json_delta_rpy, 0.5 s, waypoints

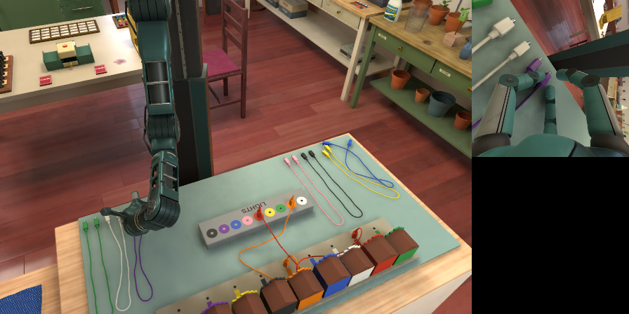R 393 -54 883, -76 -31 -57, -59 69 41, 24, tips 0 -19 152, 18 10 152, -18 10 152. Base. Camera 1017 252 1708, -72 -1 -70, -2 100 0

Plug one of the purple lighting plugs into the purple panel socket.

{"arm": {"position": {"x": 0.0, "y": 0.0, "z": -6.0}, "rotation": {"roll": 0.0, "pitch": 0.2, "yaw": -0.1}, "thumb": {"thumb_x": 0.0, "thumb_y": -0.8, "thumb_z": 0.3}, "index": {"index_x": 0.1, "index_y": 0.5, "index_z": 0.4}, "middle": {"middle_x": 0.0, "middle_y": -0.6, "middle_z": -0.1}}}
